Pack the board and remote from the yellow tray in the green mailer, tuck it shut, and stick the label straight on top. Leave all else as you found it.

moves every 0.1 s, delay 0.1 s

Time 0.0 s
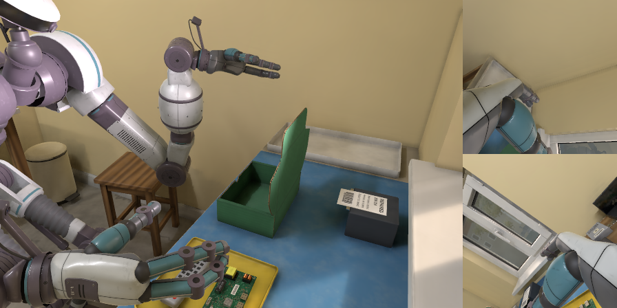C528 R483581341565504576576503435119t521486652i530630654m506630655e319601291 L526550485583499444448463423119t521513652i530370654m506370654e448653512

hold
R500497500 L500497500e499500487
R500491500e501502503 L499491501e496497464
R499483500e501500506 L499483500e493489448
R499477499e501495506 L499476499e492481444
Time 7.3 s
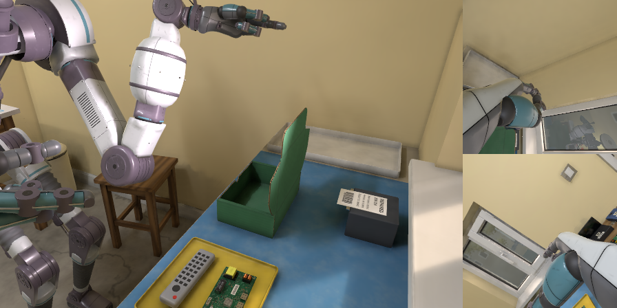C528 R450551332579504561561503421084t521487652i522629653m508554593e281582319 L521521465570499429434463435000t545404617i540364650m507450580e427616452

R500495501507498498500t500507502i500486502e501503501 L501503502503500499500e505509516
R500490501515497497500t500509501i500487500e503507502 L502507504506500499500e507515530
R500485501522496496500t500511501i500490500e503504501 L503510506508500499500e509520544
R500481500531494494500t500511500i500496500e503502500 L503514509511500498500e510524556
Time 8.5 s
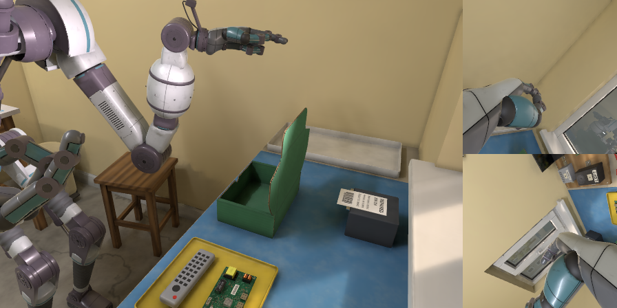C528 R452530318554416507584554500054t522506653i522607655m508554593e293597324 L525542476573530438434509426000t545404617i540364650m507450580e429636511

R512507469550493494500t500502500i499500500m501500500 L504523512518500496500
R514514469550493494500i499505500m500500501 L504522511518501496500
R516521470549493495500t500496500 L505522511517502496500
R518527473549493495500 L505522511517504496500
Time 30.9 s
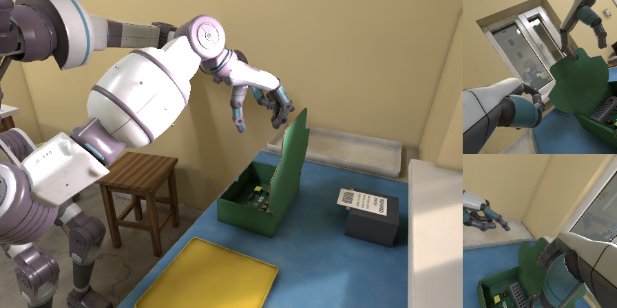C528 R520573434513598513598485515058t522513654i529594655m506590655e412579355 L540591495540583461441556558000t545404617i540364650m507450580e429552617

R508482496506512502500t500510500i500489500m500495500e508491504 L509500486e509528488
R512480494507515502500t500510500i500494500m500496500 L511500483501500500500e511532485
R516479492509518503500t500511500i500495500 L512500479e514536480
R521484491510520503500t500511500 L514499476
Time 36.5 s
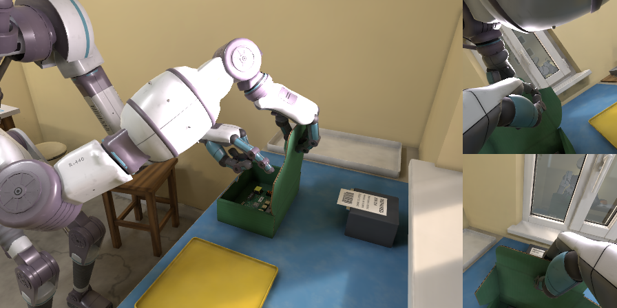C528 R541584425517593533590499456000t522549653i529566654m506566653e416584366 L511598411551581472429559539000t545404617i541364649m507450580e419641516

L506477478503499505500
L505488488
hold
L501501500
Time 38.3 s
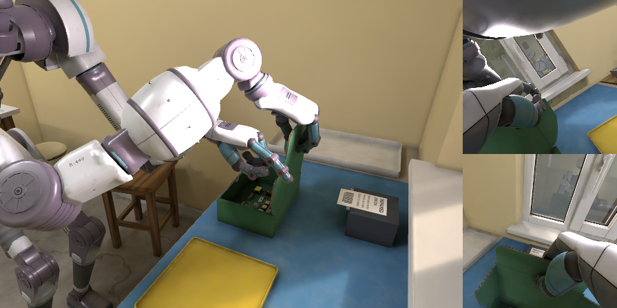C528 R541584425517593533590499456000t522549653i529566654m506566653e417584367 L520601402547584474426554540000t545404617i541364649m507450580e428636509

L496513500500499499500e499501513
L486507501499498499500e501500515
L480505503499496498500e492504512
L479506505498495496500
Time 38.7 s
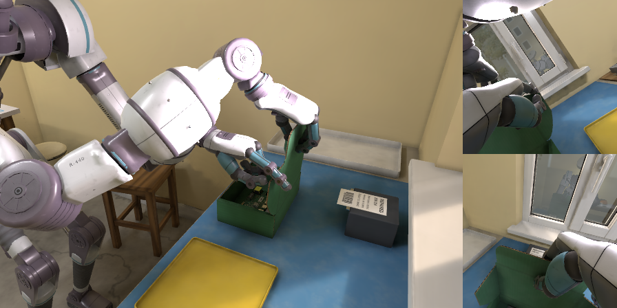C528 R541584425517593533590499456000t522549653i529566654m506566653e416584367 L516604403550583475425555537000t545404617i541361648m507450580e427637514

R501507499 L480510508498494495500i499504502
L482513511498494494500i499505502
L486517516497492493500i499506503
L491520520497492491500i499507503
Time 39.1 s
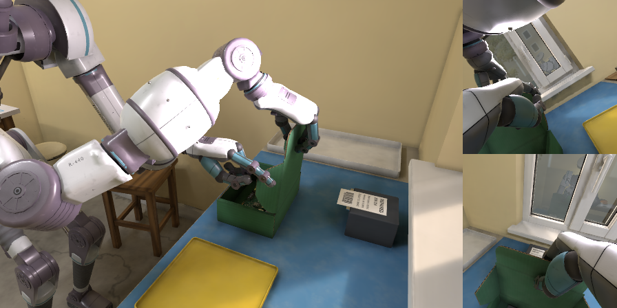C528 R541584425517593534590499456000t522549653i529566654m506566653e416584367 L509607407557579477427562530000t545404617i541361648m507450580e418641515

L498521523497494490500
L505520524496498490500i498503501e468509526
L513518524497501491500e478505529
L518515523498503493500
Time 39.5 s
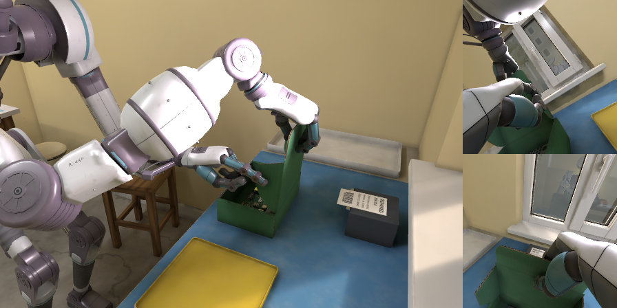C528 R541584425517593534590499456000t522549653i529566654m506566653e416584367 L510615417569568476436573522000t545404617i541366650m507450580e402647527

L524510520498502496500i498501500
Rt501522491i500483492 L527507515
L523504509i497500500
R501506499t501517493i500487494m500496498 L516502506500500500500i498499500
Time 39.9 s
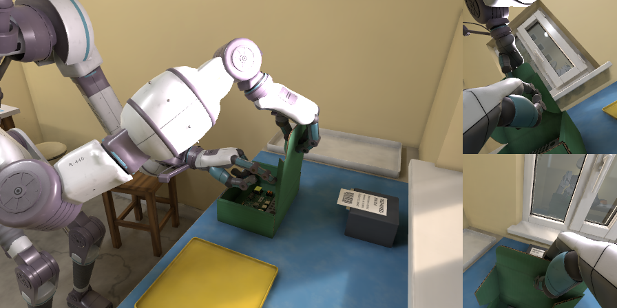C528 R541584425517593533590499456000t522549653i529566654m506566653e416584366 L519618423571565473439576523000t545404617i540367650m507450580e404645534

R501504500t500506498i500495498m500499499 L507500511500501500500i498498500
R501502500t500499500i499500500m500501500 L502499518500503500500i499497499e505493526
R500501500i500501500 L499498518500503500500e504492529
R498499501500500500500i500501500m500501500 L499498515499503500500i500498499e503493523
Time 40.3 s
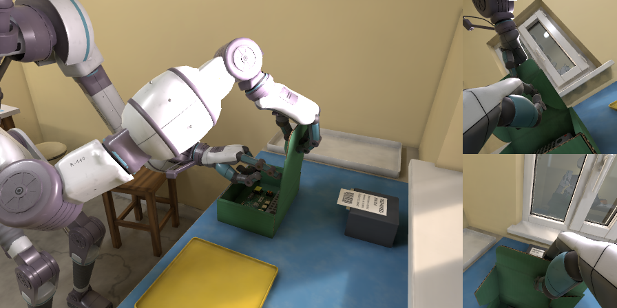C528 R541584425517593533590500456000t521547653i529567654m506568653e417584367 L520617429571564471441577525000t545404617i538365650m507450580e406643542

R496496502501500499500t500499500i500501500m500501500 L501497510499503499500i501498499
R495490502502500498500t500497500i500503500m500503500 L504495507498503497500
R495473501504500494500t500493500i500508500m500507500 L507491508497504494500i501500500
R497459499506499490500t500490500i500511500m500510501 L508490510496505492500
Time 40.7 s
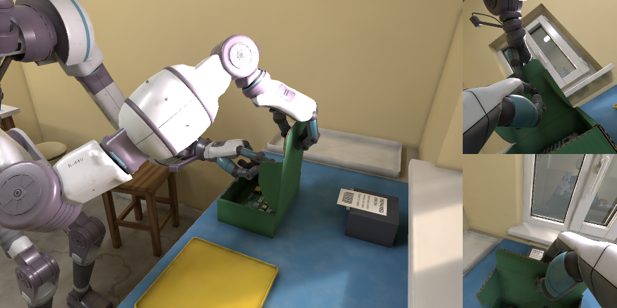C528 R540579425520591536590497456007t521544653i529571654m505571653e416585366 L522615432572560466445580525000t545404617i539363649m507450580e406641548

R504455495507499488500t500489500i500512500m500512501e498495492 L509488512495505490500
R513461492507499488500t500491500i501509500m500509501 L510489511495505490500i501501500
R520481489506499490500 L510491510495505491500
R522503488504499494500 L509491509495505492500
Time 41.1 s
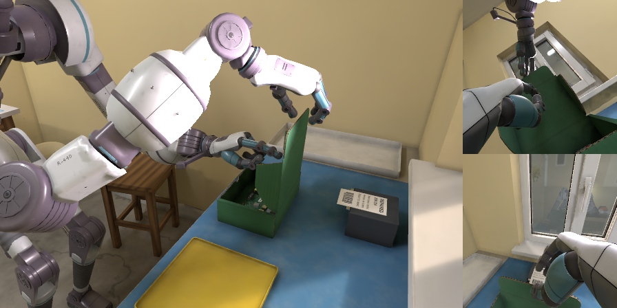C528 R544563423534583544589487456031t521532653i530584654m505583655e415583364 L526609436576548457458588523000t545404617i540364649m507450580e403641551

R518515490503500497500 L506494506497503495500
R511515494 L503498503499502497500
R506514499t498497501 L501500501
Rt496494502 L501501501
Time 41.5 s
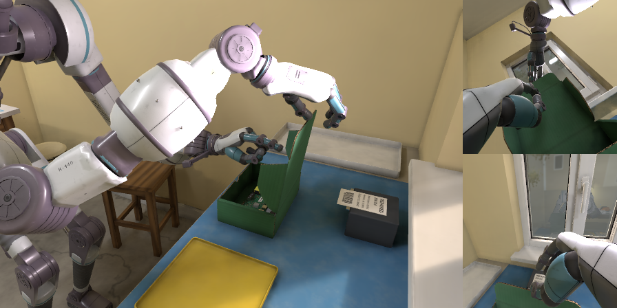C528 R549566419536581547589486456025t525538651i530584654m505584655e415585364 L527607438577543453464590523000t545404617i540364649m507450580e401642551

Rt494491503
R502510502t494488503
Rt493486503
Rt493484502
Rt492483502
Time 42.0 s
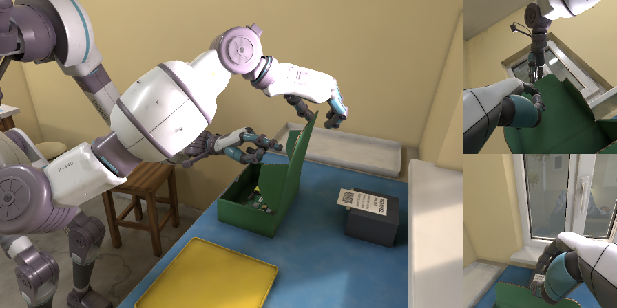C528 R549565419536581547589486456024t525539652i530584654m505584655e415585364 L527607438577543453464590522000t545404617i540364649m507450580e401642551

Rt492483502 L502500500
Rt491483502
hold
Rt490483501 L501502500
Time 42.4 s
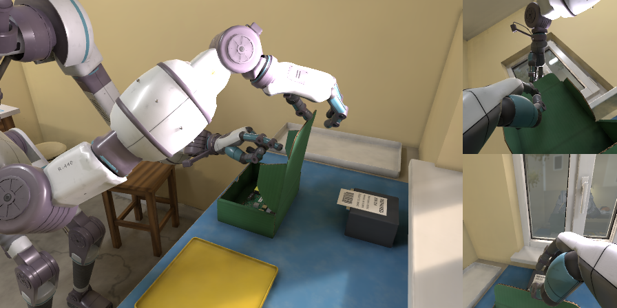C528 R549565419536580547589486456029t524535653i530584654m505584655e415584364 L527607438577543453464591522000t545404617i540364649m507450580e402642551

hold
Rt489484501
Rt489486501
Rt488487501
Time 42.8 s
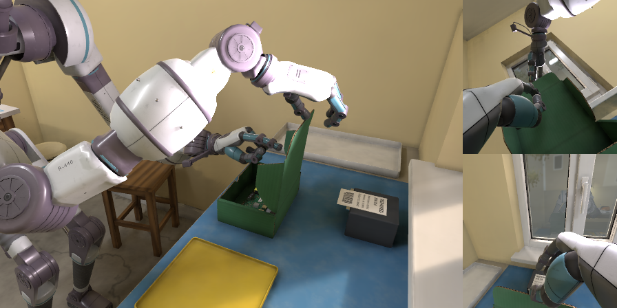C528 R549565419536580547589486456033t523530653i530584654m505584655e415584364 L527607438577542453464591522000t545404617i540364649m507450580e401642551

hold
Rt488489500
Rt488490500
Rt487490500
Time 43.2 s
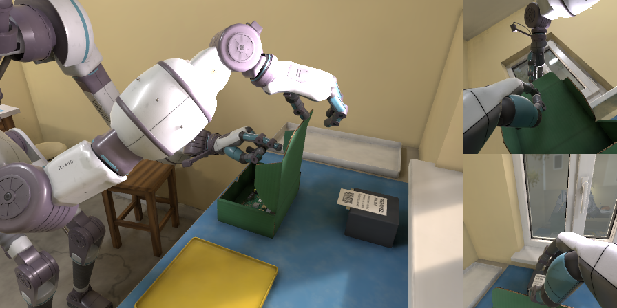C528 R549565419536580548589487456034t523529654i530584654m505584655e415584365 L527607438577543453464591522000t545404617i540364649m507450580e401642551

Rt487491500
hold
Rt487491499
hold
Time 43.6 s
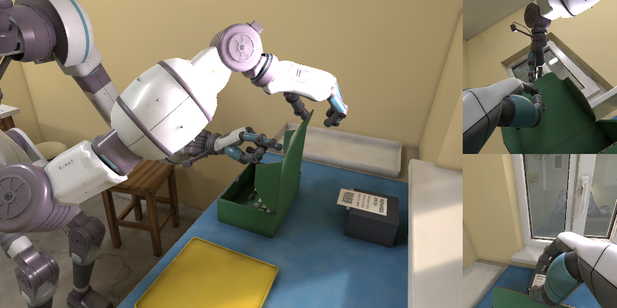C528 R549565420536580548589487456033t522531654i530584654m505584655e415584365 L527607438577543453464591522000t545404617i540364649m507450580e401642551

Rt487491499
hold
R502511501
R502505501
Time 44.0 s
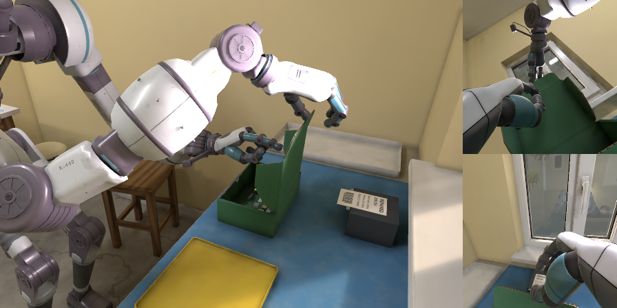C528 R549565420536580547589487456031t521532653i530584654m505584655e415584365 L527607438577543453464591522000t545404617i540364649m507450580e401642551

R503499500
R506494497
R508493495t491495500
R510494494t505504501
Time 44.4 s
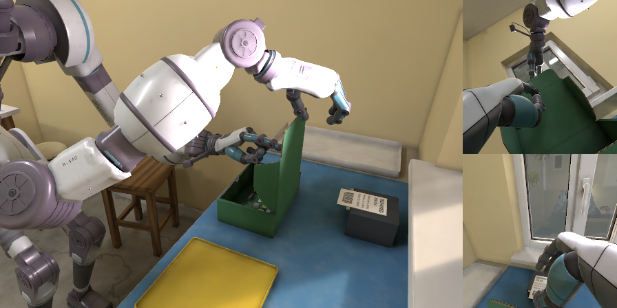C528 R551563419536581547589486456041t510523653i530584654m505584655e417583365 L527607438577543453464590522000t545404617i540364649m507450580e402642551

R508497496t510508501
R505499498t510508500
hold
hold
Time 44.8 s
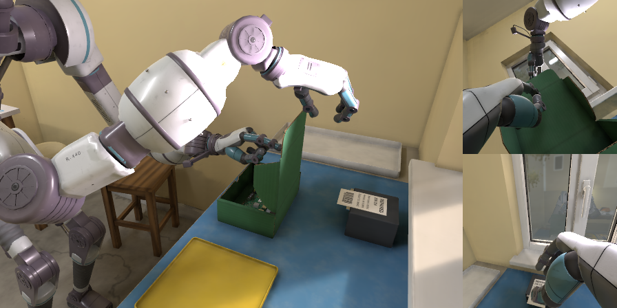C528 R554561418536581546589486456032t520531653i530584654m505584655e418580366 L527607438577543453464590522000t545404617i540364649m507450580e402642551

Rt501501500
R498503500
R496508502e496504496
R493514504
R489518506500499500500 L501500500
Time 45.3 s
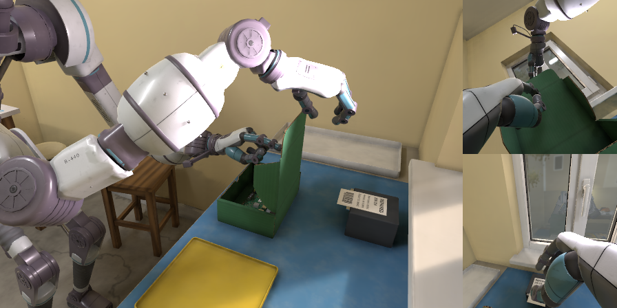C528 R552564419536581546589486456032t521531653i530584654m505584655e417582365 L527607438577543453464590522000t545404617i540364649m507450580e402642551

R487517507 L502499499499499500500
R488511507 L503500498
R488504507 L503500498
R486502507
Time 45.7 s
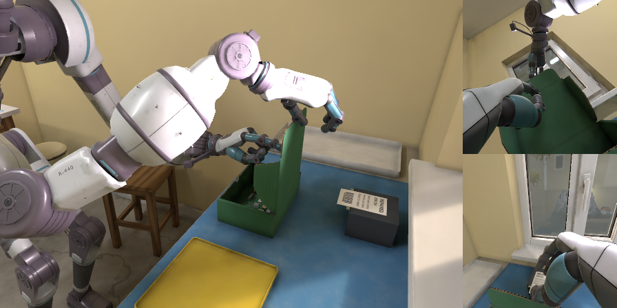C528 R547569421536581547589486457032t521532653i530584654m505584655e413587364 L528607437578542453464591521000t545404617i540364649m507450580e402642549

R485501507
R485500508
R484501508
R484503508
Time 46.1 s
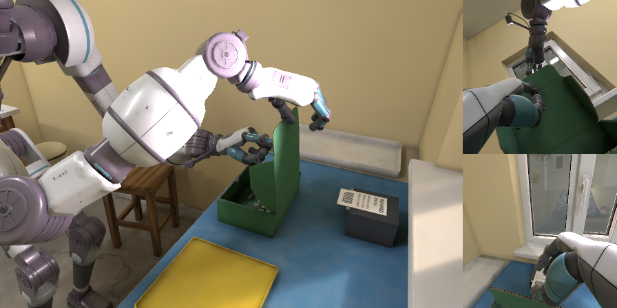C528 R541569425536581547589485457030t521533653i530584654m505584655e411590363 L528607438578542453464591521000t545404617i540365649m507450580e402642549

R485504508e494505496
R485506508500500501500t500497500
R487509507501500502500t500495500 Li500499500
R489513506501500503500t500493501
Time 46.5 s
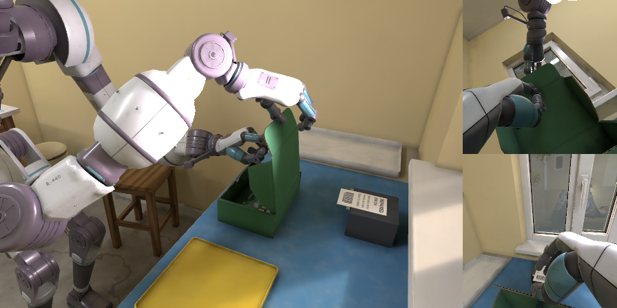C528 R535571427536581546589486456027t522537652i530584654m505584655e409592362 L528607438578541453464591521000t545404617i540366650m507450580e401643548

R492515505502499504500t500492501 L502502499
R495517503502499505500t499491501 L503504499i500497500
R498518502502500505500 L503508499501499502500i500497499
R500518502502500505500t498491502 L502512499502499503500
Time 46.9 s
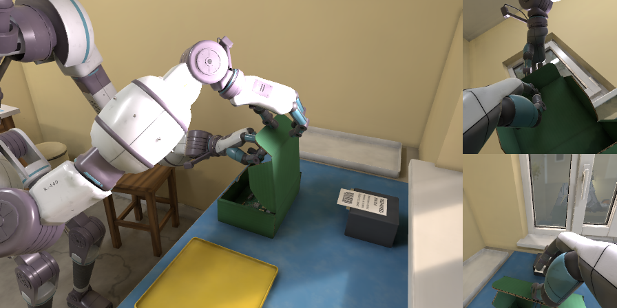C528 R532576429530582549590493456030t523534652i530584654m505584655e407596363 L528608438578541453464591521000t545404617i540363650m507450580e400643548

R501517501502500505500t497491502 L502516499503500505500i499498499
R501516501502500505500 L501517499503500506500i499501501
R502515501502500504500t497493501 L498517499504500507500
R502514500501500503500 L493517498505500509500e518485525
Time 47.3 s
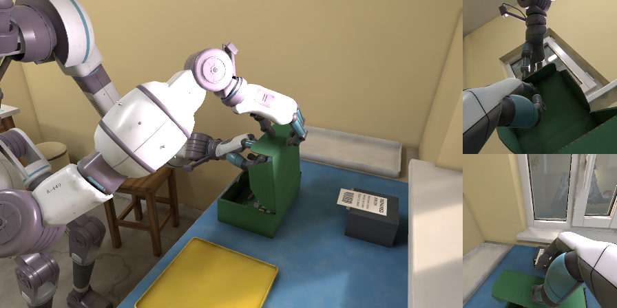C528 R532582429525582552590500456034t522529654i530584654m505584655e407597364 L527614438575547454459588524000t545404617i540360649m507450580e401642551

R502512500 L490514497506500510500e521484526
R501509500t497499500 L489510497505500508500e518486520
R501507499t497503500 L490506497503500506500i500502500
Rt497504499
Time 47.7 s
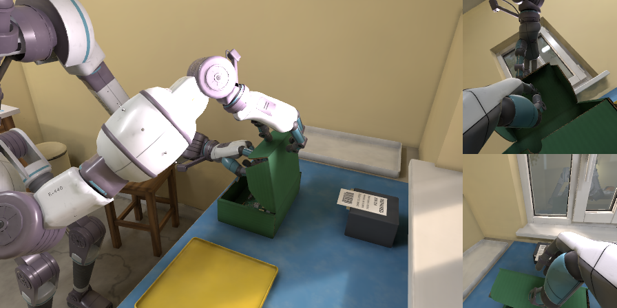C528 R532585429524582552590502456039t522525654i530584654m505584655e406598364 L523619437570558458450582529000t545404617i540363650m507450580e407637559

Rt497506499 L499501499
Rt497506499
Rt496506499
Rt496505499
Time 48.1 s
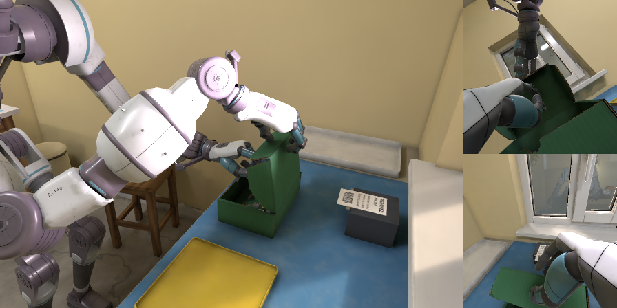C528 R532585429524582552590502456034t522530654i530584654m505584655e406598365 L523619437569559458449581529000t545404617i540364650m507450580e408636559

Rt496504499
Rt496504499
hold
L494500503
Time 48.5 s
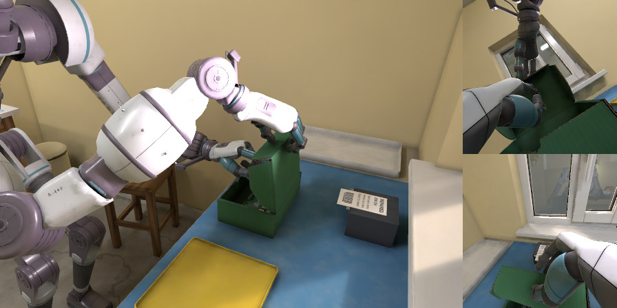C528 R532585429524582552590502456031t522533653i530584654m505584655e406598365 L523619437569559458449581529000t545404617i540364650m507450580e408636559

L486499507
Rt496501500 L475498513
R501502500 L467498518e475497524
R500502501499500499500t496500500 L465496527501501501500e477487538
